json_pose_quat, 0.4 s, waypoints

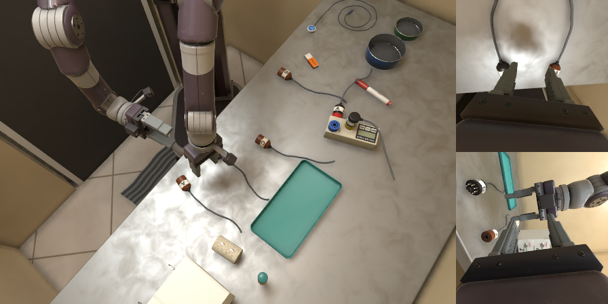R 499 -3 147, 52 86 -4, -8 9 99, 56. L 562 93 85, 9 -9 -99, 67 -73 13, 54. Camera 932 230 975, -42 -7 -91, 0 100 -8
{"right": {"position": [0.499, -0.003, 0.147], "rotation": [0.225, 0.152, 0.705, 0.655], "gripper": 0.056}, "left": {"position": [0.562, 0.093, 0.085], "rotation": [0.060, 0.931, 0.360, 0.026], "gripper": 0.054}}

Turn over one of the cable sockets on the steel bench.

{"right": {"rotation": [0.225, 0.152, 0.705, 0.656]}, "left": {"position": [0.585, 0.027, 0.077], "rotation": [0.074, 0.942, 0.326, 0.029]}}
